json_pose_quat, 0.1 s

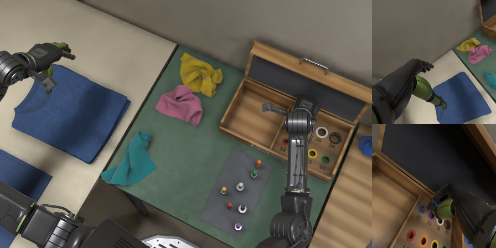R 719 -192 950, 4 -4 -100, 100 1 4, 0, tips 14 41 123, 21 48 123, 0 57 124, -10 43 55, -22 42 50. L 421 450 1225, 0 0 -100, -100 -1 0, 96, tips 15 12 123, 21 -106 124, 4 -106 125, -13 -107 122, -28 -104 102. Base. Camera 84 -174 2371, 29 19 -94, 45 -89 -4
{"right": {"position": [0.719, -0.192, 0.950], "rotation": [0.027, 0.702, 0.711, 0.002], "gripper": 0.000, "thumb": [0.014, 0.041, 0.123], "index": [0.021, 0.048, 0.123], "middle": [0.000, 0.057, 0.124], "ring": [-0.010, 0.043, 0.055], "little": [-0.022, 0.042, 0.050]}, "left": {"position": [0.421, 0.450, 1.225], "rotation": [0.002, 0.710, -0.704, 0.000], "gripper": 0.096, "thumb": [0.015, 0.012, 0.123], "index": [0.021, -0.106, 0.124], "middle": [0.004, -0.106, 0.125], "ring": [-0.013, -0.107, 0.122], "little": [-0.028, -0.104, 0.102]}, "base": [0.000, 0.000, 0.000]}

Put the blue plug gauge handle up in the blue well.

{"right": {"position": [0.720, -0.193, 0.943], "rotation": [0.043, 0.702, 0.711, 0.004], "thumb": [0.018, 0.065, 0.112], "index": [0.020, 0.040, 0.119], "middle": [0.005, 0.045, 0.119], "ring": [-0.010, 0.043, 0.056]}}
